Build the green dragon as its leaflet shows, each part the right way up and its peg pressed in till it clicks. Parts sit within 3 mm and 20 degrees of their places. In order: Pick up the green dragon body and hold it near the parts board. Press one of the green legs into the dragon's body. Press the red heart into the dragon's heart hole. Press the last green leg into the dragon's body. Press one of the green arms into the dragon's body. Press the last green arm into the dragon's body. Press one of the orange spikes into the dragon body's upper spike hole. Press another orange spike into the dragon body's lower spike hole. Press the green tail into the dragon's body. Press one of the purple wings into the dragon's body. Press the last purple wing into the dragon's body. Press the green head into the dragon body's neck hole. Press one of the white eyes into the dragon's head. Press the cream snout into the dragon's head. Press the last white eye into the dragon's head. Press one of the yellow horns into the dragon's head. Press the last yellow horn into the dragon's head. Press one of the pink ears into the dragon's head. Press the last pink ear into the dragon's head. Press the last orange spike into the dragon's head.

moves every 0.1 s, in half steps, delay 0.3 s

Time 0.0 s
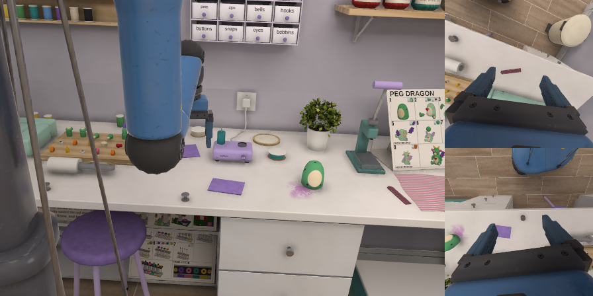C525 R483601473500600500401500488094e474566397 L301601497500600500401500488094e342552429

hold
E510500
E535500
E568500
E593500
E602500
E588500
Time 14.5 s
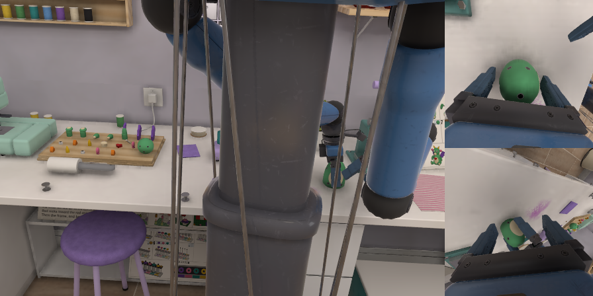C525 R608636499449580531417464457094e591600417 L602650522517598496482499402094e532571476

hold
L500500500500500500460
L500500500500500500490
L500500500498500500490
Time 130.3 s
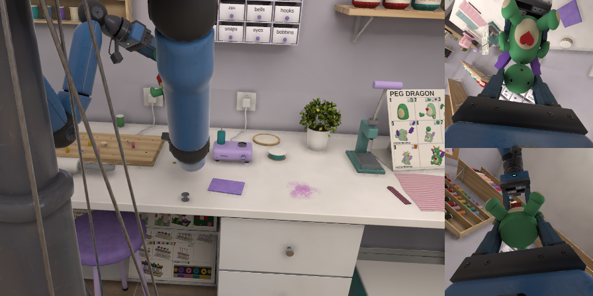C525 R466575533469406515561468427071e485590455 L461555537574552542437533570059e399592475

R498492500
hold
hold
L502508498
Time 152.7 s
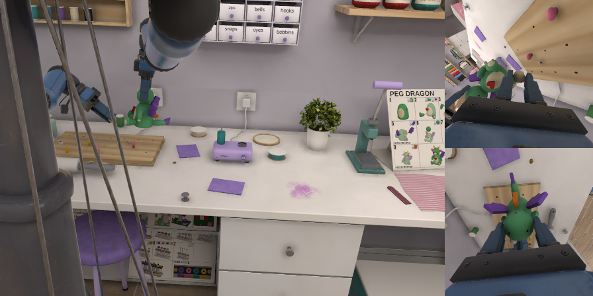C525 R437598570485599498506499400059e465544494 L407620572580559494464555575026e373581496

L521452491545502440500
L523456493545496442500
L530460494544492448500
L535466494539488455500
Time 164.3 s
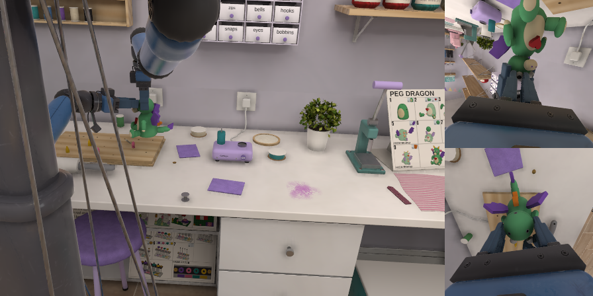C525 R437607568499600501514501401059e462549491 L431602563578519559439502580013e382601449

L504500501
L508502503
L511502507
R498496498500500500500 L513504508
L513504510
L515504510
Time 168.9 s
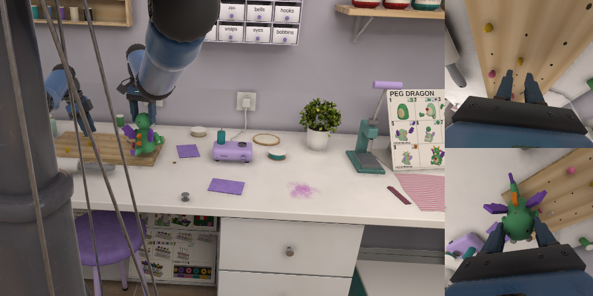C525 R437620561503600502407502537059e461561483 L384638575530596500505499600027e375582495

R500502498
hold
hold
R500502498
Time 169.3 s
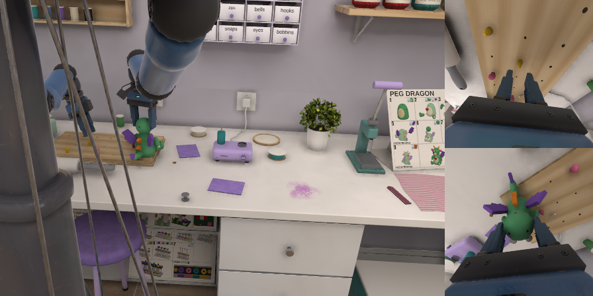C525 R437623561502600502408501539059e462561484 L383638575528596499506499600027e375581496

hold
R500496500
hold
R500496500
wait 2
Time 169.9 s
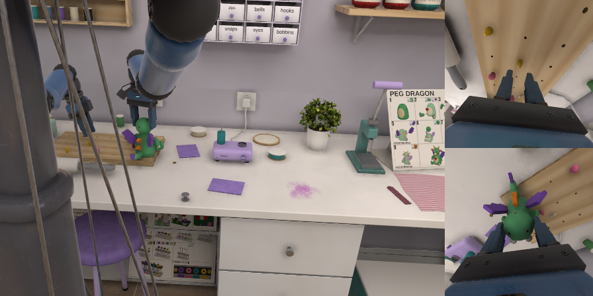C525 R437623561502600502408501539059e462561484 L383638575528596499506499600027e376581496

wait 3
R500498498500500500520 L500508498
L500520498
L500534500
L502542500498500500500
L502536500
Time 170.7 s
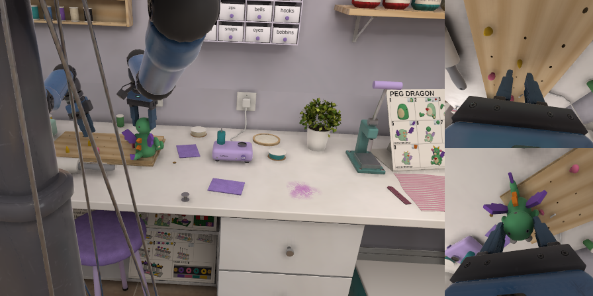C525 R437623561502600502408501539059e462561484 L383639575528596499506499600027e375581496

L500524500500500500473
L500512500
hold
R500500500
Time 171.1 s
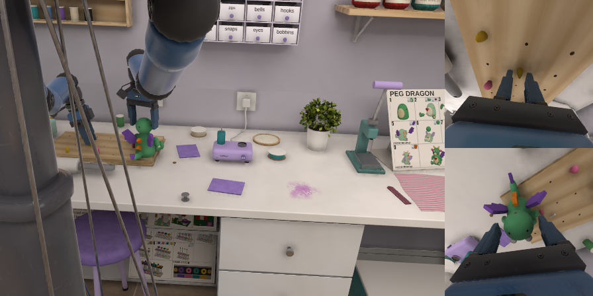C525 R437623561502600502408501539079e462561484 L383647575528596498506501600027e376580498

hold
hold
hold
R500494498 L500492500
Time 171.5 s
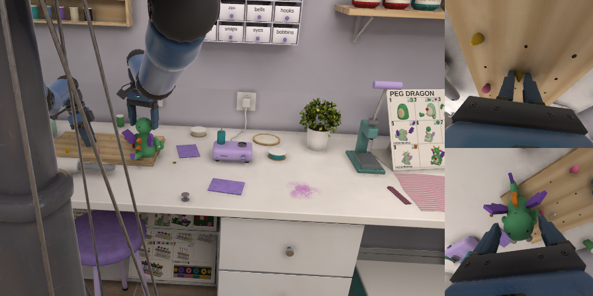C525 R437623561502600502408501539079e462561484 L383649575528596498506500600015e375580498

R500484498 L500484500
R500468498 L500474498
R500456498 L502464498500498502500
R508456501499504504500 L514454496499494508500
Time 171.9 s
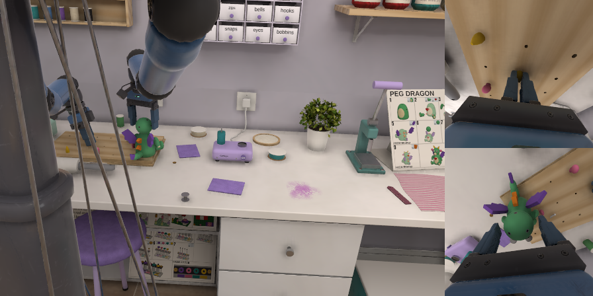C525 R437622561502600502408501539079e462561484 L383648575528596498506500600011e375580498

R519464504495508511500 L532448494498488516500
R533476506490514515500 L553444489499478528500
R543484507488520518500 L571440485504468536500
R551490508488522520500 L580438482513460537500
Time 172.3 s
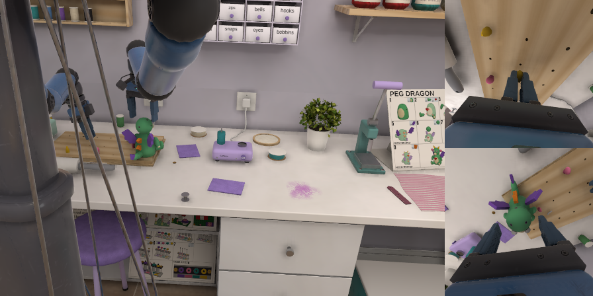C525 R438614560501600502408500540079e462561484 L384640575525597499504500600011e377582496

R555492505488518520500 L582436482519456536500
R555492503488508520500 L582436480526454529500
R555494503492500519500 L584436477533452522500
R557494503497494521500 L585438473538454515500
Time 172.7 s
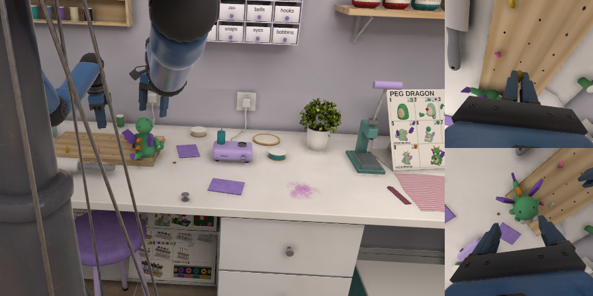C525 R447610562488599495415492552079e470559487 L399627572501600506481494598011e388585491

R557492503498490520500 L587442471540458511500
R559492501501490522500 L591452469541466507500
R557492501503490524500 L593466466541474503500
R554494499505490522500 L591486467536480498500
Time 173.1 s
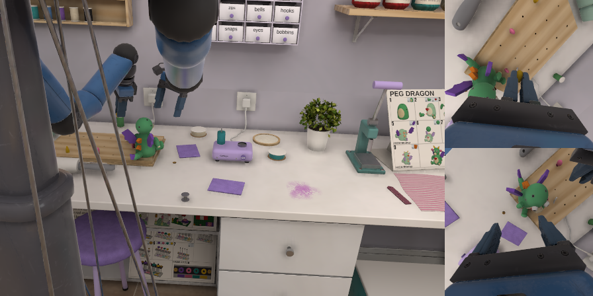C525 R459609563473596489418483554079e480557490 L417613567477594526452466581011e401588484

R548492500506488519500 L581500470531484492500
R534494500506490515500 L554516481521490491500
R520496502505494509500 L525526493511494493500
R510498501 L506524499505498495500
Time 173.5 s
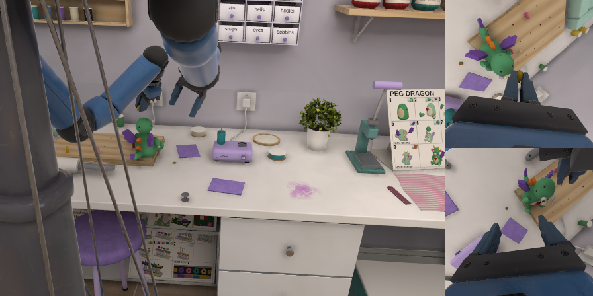C525 R472608563458590488418468547079e491555491 L437606560467582546437444555011e410589475

R502500500502498502500 L496514502
L494506503
hold
hold
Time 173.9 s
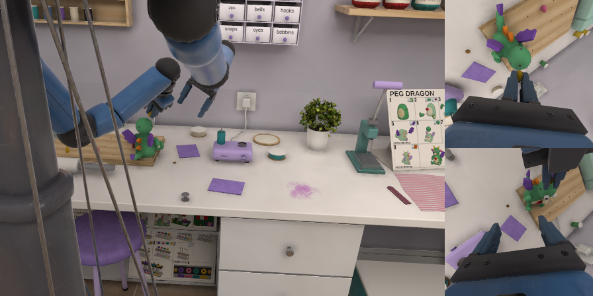C525 R477607563451586488418459541079e496554491 L445610557468578554432442544011e411590471

R500498500 L498504500
L494508503500500502500
L493510505
L495510505
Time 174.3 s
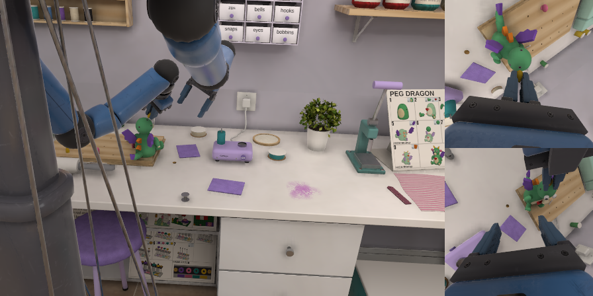C525 R477607563451586489418459541079e496555491 L444611558469578554432442544011e411590471

L494508503
L496506500
L498504500
L498502500498498500500
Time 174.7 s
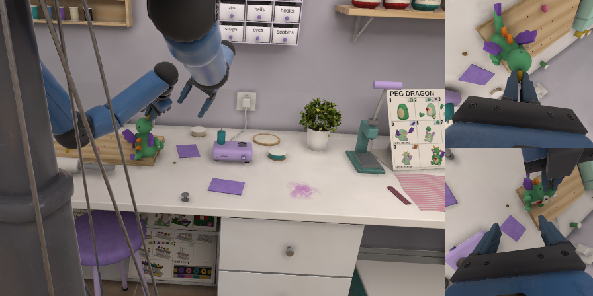C525 R477607563451586489418459541079e496555491 L443613559468578554432441544011e410591471

hold
L500498500500500500500
hold
L500502500
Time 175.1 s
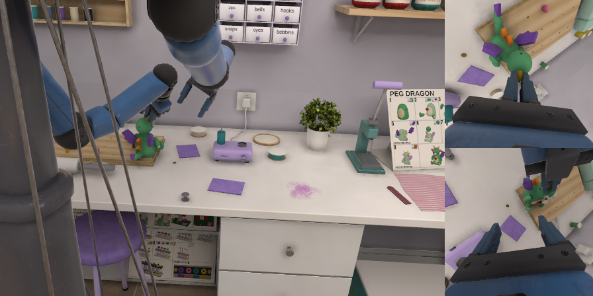C525 R477607563451586489418459541079e496555491 L443614559468578553432441544011e410591471

L498508500
L496512500
L496516500
L494520503
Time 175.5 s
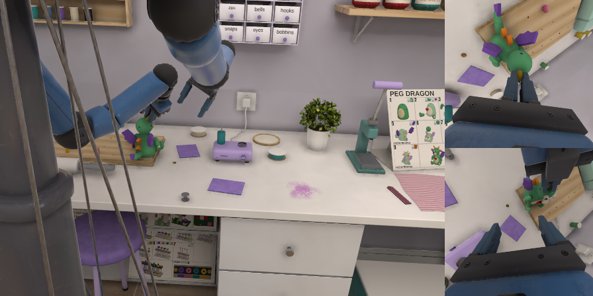C525 R477607563451586489418459541079e496555491 L443614559468578554432441544011e410591471

L494522503
hold
L494524503
hold
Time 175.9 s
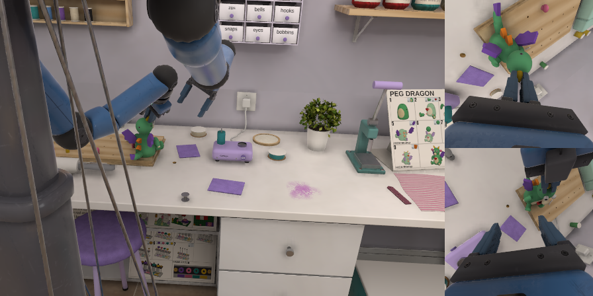C525 R477606563451586489418459540079e496555491 L442615559467577555432441543011e410591471

hold
L493526505
L493528505
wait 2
L494520503496500500500
L496514502498500500500
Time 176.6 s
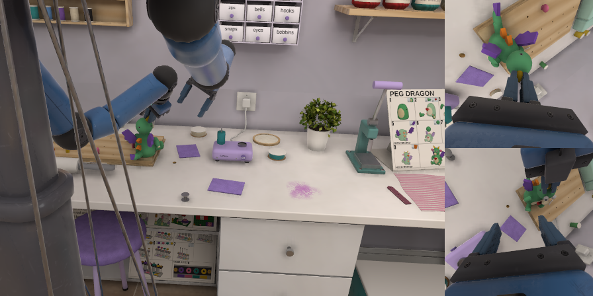C525 R477606563451586489418459540079e496555491 L442615559467577555432440543011e410591471

L498506500500500500500
L500500500500500500510
L500500500500500500508
hold
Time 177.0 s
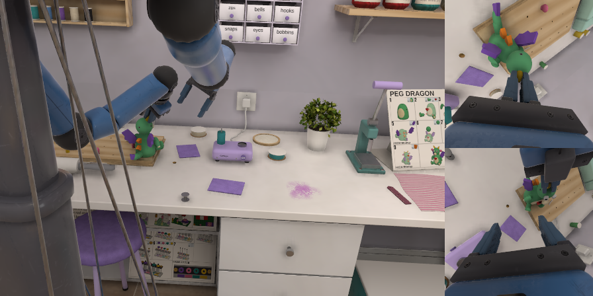C525 R477607563451586489418459541079e496555491 L442615559467577555433440543011e410591470

hold
hold
hold
L500498500
